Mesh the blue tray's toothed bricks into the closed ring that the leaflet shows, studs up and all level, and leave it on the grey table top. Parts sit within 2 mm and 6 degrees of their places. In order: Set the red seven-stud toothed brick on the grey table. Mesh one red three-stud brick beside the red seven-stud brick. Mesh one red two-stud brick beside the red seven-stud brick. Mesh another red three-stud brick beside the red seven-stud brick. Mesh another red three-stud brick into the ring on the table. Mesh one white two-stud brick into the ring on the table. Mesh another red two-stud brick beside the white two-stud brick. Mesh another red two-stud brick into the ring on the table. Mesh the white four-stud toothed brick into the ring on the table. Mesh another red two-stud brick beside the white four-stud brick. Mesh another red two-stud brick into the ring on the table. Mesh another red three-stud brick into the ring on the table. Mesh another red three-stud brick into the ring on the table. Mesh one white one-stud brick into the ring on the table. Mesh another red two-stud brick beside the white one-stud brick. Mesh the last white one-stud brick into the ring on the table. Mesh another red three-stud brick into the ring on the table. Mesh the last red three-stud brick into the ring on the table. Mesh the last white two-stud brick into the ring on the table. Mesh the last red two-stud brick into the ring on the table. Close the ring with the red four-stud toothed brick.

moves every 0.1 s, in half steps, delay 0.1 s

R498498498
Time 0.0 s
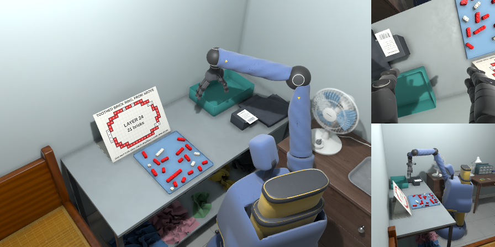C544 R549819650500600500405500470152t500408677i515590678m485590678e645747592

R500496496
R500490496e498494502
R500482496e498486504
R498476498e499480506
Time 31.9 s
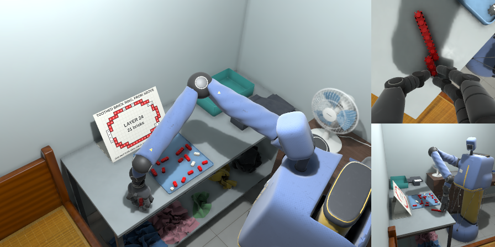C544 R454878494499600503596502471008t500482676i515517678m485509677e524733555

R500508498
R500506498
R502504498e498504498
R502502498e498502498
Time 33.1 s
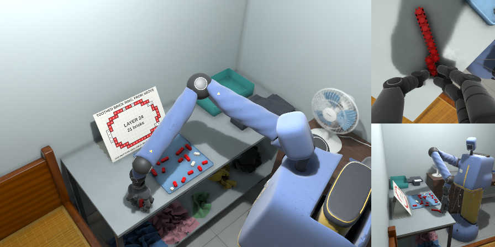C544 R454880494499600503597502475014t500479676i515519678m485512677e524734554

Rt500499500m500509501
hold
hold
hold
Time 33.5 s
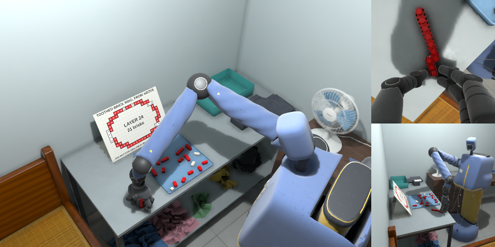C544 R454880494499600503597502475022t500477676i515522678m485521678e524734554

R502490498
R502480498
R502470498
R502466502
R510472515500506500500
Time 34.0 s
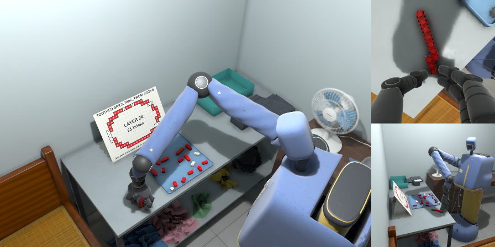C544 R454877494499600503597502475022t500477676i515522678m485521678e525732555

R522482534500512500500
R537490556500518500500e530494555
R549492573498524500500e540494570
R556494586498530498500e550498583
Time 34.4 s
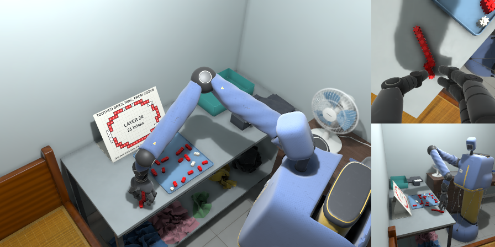C544 R458873501499600503594502467022t500477676i515522678m485521678e530729562

R561496594500532498500e556502588
R563498595500532498500e560504586
R563498595500534498500e564504583
R561498596500534500500e570504583
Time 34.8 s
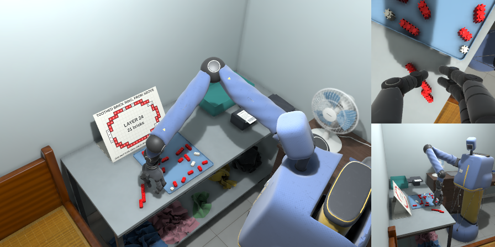C544 R471873520500600502585501447022t500477676i515522678m485522678e541728580

R561498596500534500500e571506578
R561496596500532498500e573506574
R561496596500532498500e577506572
R561498594500534498500e580506569
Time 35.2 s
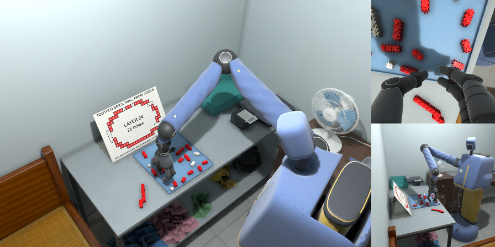C544 R483872541500600501570501428022t500477676i515522678m485522678e557728597

R561498592500532498500e580508563
R556496584500530500500e577506556
R546496571500524500500
R536496552500518500500
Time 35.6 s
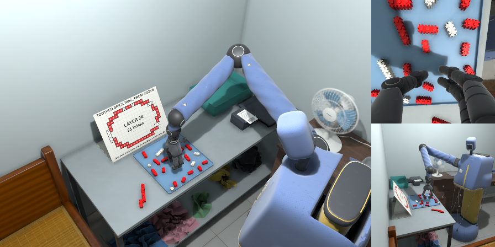C544 R496872561500600500551500414022t500477676i515522678m485522678e574729611

R524496537502514498500
R514496518502508498500
hold
R500498498
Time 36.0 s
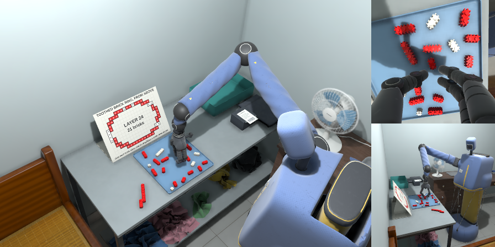C544 R501872570501600500542500409022t500477676i515522678m485522678e582730616

hold
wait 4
R500498496
hold
hold
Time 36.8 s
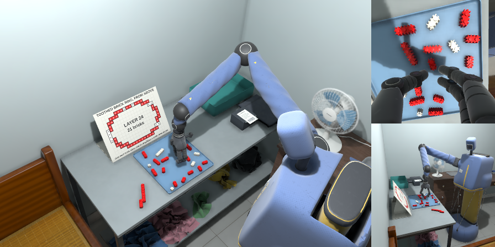C544 R501872570501600501542500409022t500477676i515522678m485522678e582730616

hold
R500508498
R500520498
R500528498
R500524496e490516501
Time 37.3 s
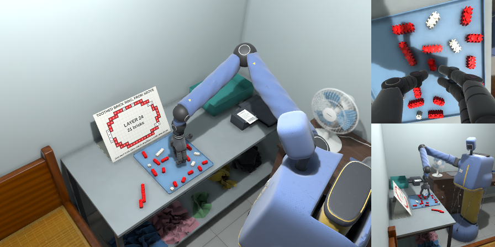C544 R501876570501600500542500409022t500477676i515522678m485522678e581733616

R502518496
R502510496
R502504498
hold
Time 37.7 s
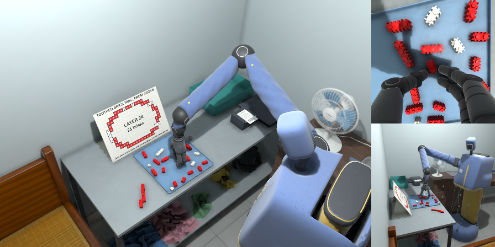C544 R501879570501600501542500409022t500477676i515522678m485522678e580734616

Rt500504500i500495500m500496500
Rm500495500
Rt500504500i500495500m500495500
R500498498t500504500i500494500m500495500
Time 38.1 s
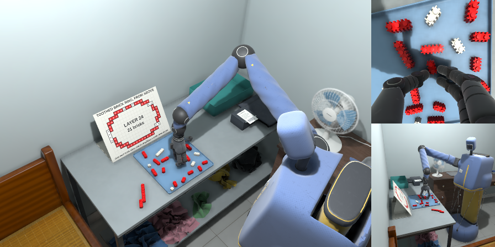C544 R501879570501600500542500409015t500480676i515518678m485518678e580734616

Rt500504500i500498500m500495500
Rt500499500i500500499m500495500
Ri500500499m500494500
Rm500494500
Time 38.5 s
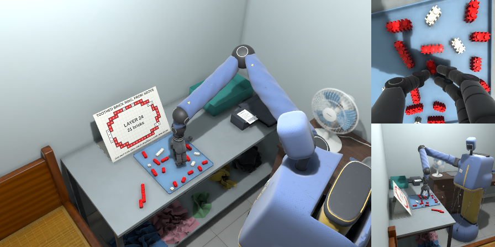C544 R501879570501600501542500409011t500481677i515517679m485513678e580734616

Rt500501500m500498500
Rt500504499i500497499m500499499
hold
hold
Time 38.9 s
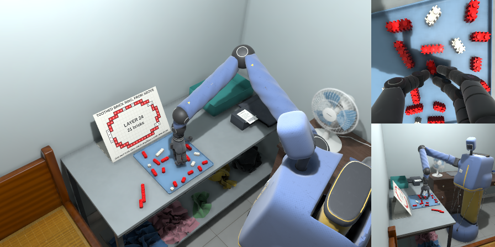C544 R501879570501600501542500409009t500482676i515517678m485509678e580734616

Ri500496499
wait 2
R500492496i500497499
R500484496
R500476498
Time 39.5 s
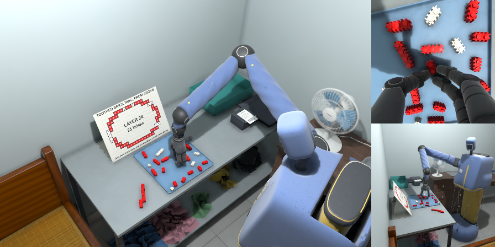C544 R501879570501600500542500409008t500482676i515517678m485509677e580733616

R502470498
R502470498
R500472498
R500482498
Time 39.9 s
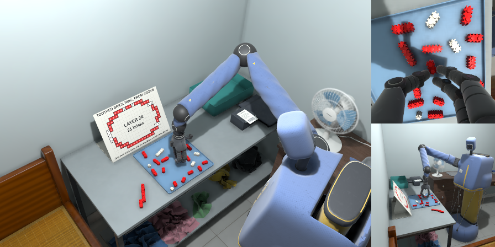C544 R501874570501600501542500409008t500482676i515517678m485509677e582731616

hold
hold
hold
R490498479500494500500
R475500459500488500500e463500480
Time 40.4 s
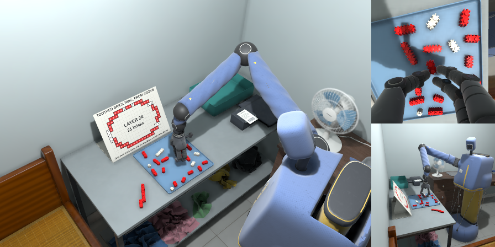C544 R501872570501600500542500409008t500482676i515517678m485509677e582730616

R460500434500480500500e442498464
R450498417500476500500e428498454
R442498402502472502500e419502445
R436498395500468502500e414502437
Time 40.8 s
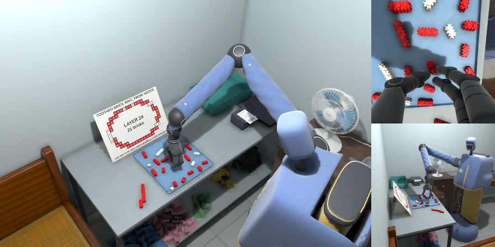C544 R492872555501600500555500416008t500482676i515517678m485509677e567729605

R436498395500468502500e414506431
R435496393500468502500e417504427
R435498391500468502500e419506423
R435498393500468500500e422506420
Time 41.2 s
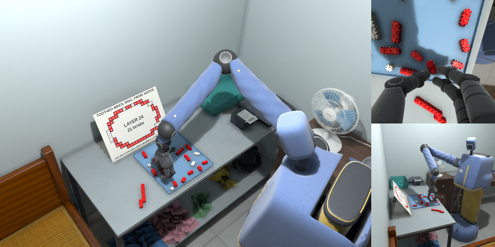C544 R480873536500600501571501429008t500482676i515517678m485509677e553729593

R435498393500470500500e426508418
R435498393500470502500e432508415
R433498393498468502500e435508411
R436498397498468502500
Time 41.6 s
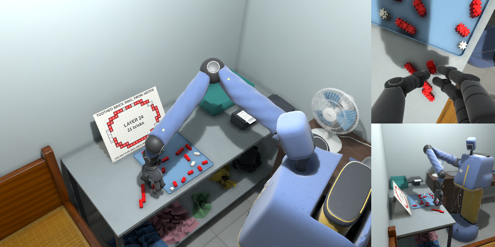C544 R465873511500600501587500450008t500482676i515517678m485509677e534729570

R443502406500472502500
R452506417500476502500
R463508438500482502500
R475506457500488502500
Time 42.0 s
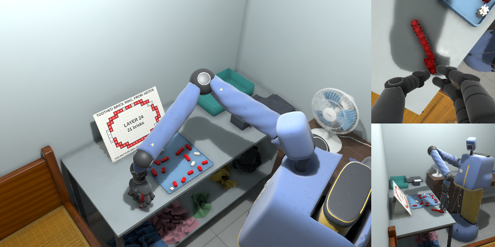C544 R455874494500600501594500466008t500482676i515517678m485509677e526731557

R487502475498494502500
hold
hold
hold
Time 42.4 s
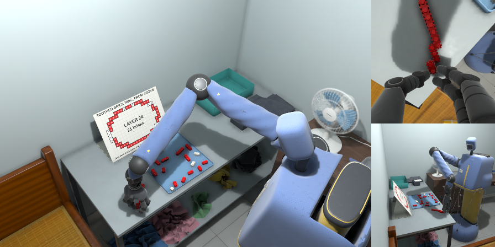C544 R451875488499600500596501472008t500482676i515517678m485509677e523733552

hold
hold
R502498500
R502498502
hold
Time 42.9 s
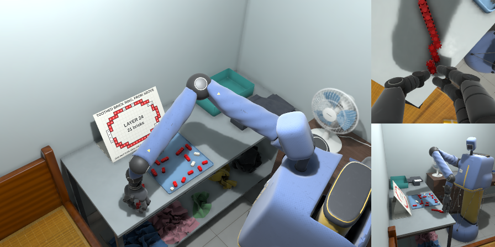C544 R451875488499600500596501472008t500482676i515517678m485509677e523733552

hold
R502498498
hold
R502502498
R502506500500498502500e498504500
R500508500e498506500
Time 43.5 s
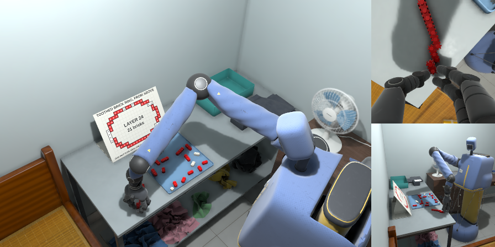C544 R451875488499600500596501472008t500482676i515517678m485509677e523733552

R500508498e498506500
R502508498
R502508498
hold
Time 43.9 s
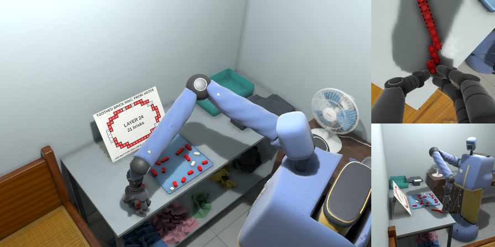C544 R451877488498600500596502472008t500482676i515517678m485509677e523733552

hold
hold
R500504498
R500508498
R502510500
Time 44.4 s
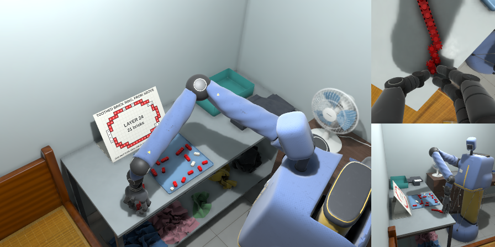C544 R451879488498600500596502472008t500482676i515517678m485509677e523735552

R502506500
R502504498
R502502498
R502500498500496500500
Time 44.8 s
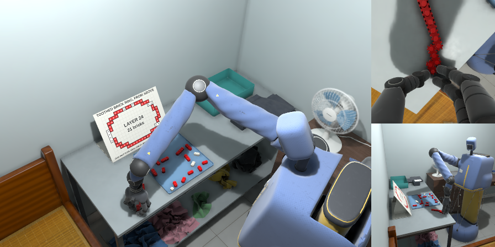C544 R451880488498600500596502472008t500482676i515517678m485509677e522736552

R502498500500494500500t500501500
R502498500500494500500i500499500
Rt500499500i500501500m500501500
R500498498t500498500i500503500m500503500
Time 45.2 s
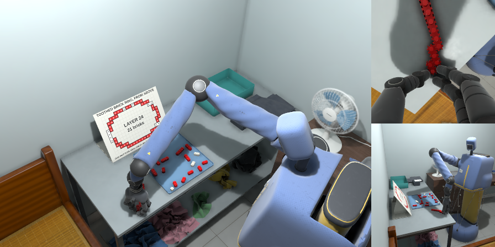C544 R451880488498600500597502476009t500482677i515517678m485509677e522736552

Rt500496500i500504500m500504500
Rt500495500i500505500m500505500
Rt500497500i500503500m500510501
hold
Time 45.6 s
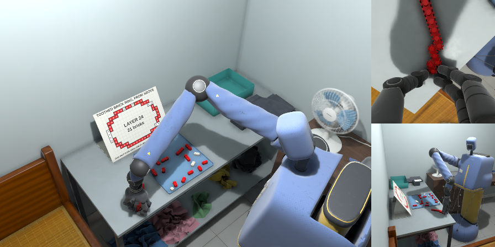C544 R451880488498600500597502476016t500478677i515521678m485512677e522736552

hold
Rm500503500
hold
hold
R502490498m500501500
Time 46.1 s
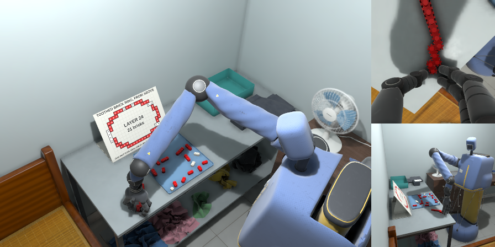C544 R451880488498600500597502476022t500477677i515522678m485521678e522736552

R502480498
R502468500
R500464502500502500500
R500472520500516500500
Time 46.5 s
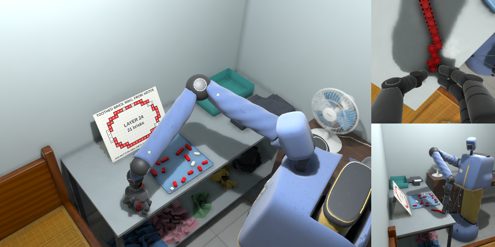C544 R451877488498600500597502476023t500477677i515522678m485522678e523733552

R501484540500532500500
R502490570500552498500e520512552
R503490592498566498500e528518567
R504492608498578498500e533526579
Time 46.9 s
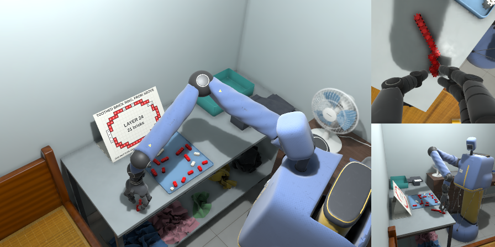C544 R451873497499600500589501455023t500477677i515522678m485522678e527733559

R505496616500586498500
R504498620500588498500
R504498618500588498500
R504498618500588498500e540534570
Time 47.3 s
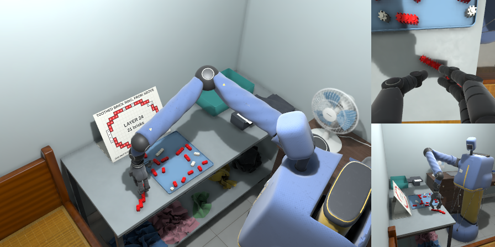C544 R452872521500600500548500412023t500477677i515522678m485522678e535739577

R504498618500588500500e542532566
R505498616500588500500e541534562
R504496618500588500500e543540561
R504496618498588500500e541540556
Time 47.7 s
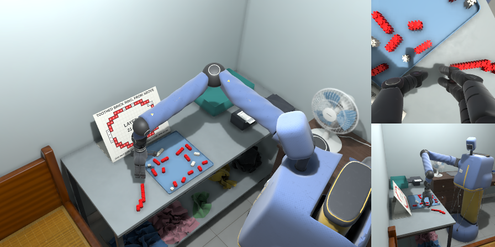C544 R452872549500600499478499403023t500477677i515522678m485522678e547747595

R503498616498586500500e540534550
R504496604500578500500
R502496588500568500500
R502496566500552500500
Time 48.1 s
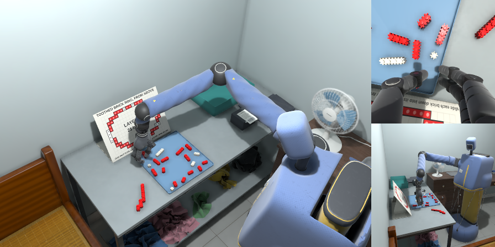C544 R452872570499600498431497427023t500477677i515522678m485522678e553751603

R502496548500536502500
R503496522502518502500
R501496506502506500500
hold
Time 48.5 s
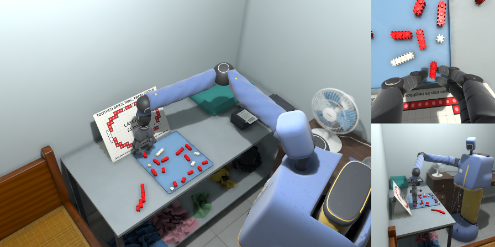C544 R452872582497600498413497450023t500477677i515522678m485522678e557755607

hold
hold
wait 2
R500496496
hold
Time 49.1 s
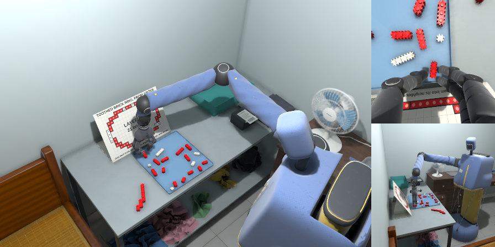C544 R452872582498600498413497450023t500477677i515522678m485522678e557755607

hold
hold
R500510496500502500500
R499522494
R499530494
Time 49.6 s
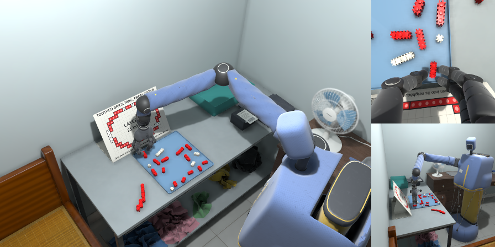C544 R452872581498600498413497451023t500477677i515522678m485522678e557755607

R500526496e494514497
R502520498e494512497
R502510498
R502504498
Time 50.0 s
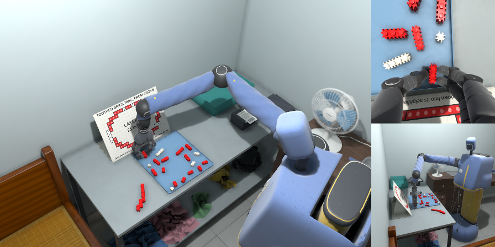C544 R452878581498600498413497451023t500477677i515522678m485522678e556758607

hold
Rt500505500i500495500m500495500
hold
Rt500505500i500495500m500495500
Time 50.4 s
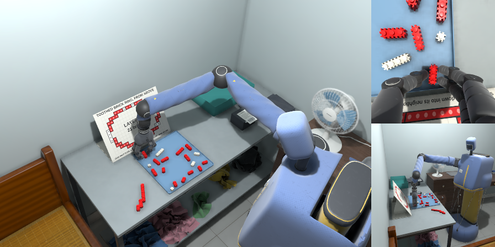C544 R452879581498600498413497451021t500478677i515521678m485521678e556759607

Rt500501500i500499500m500499500
Rt500503499i500497499m500497499
hold
Rt500505499i500496499m500496499
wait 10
R500492498
R500486498
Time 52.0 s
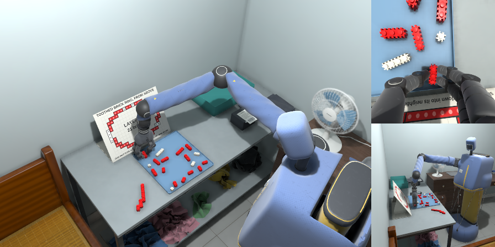C544 R452879581498600498413497451015t500481677i515518679m485518679e556759607

R500476496
R502470496
R502468498
R500472498
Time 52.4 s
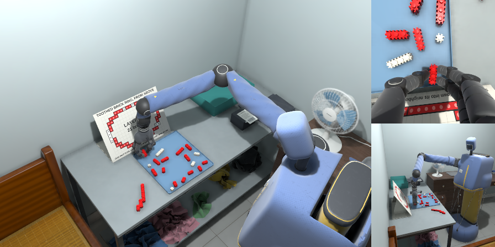C544 R452875581498600498413497451015t500481677i515518679m485518679e556757607

R500482498
hold
hold
hold
R499498476500506500500
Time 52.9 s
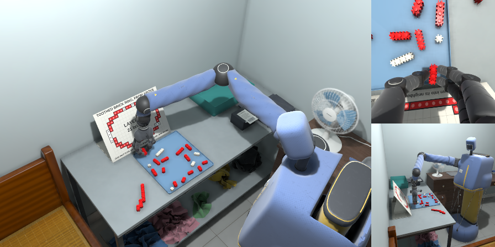C544 R452872581498600498413497451015t500481677i515518679m485518679e557755607

R500498448500512500500
R501500417500516500500e476502481
R500500395500520500500e466480466
R498498379500524498500e459484458
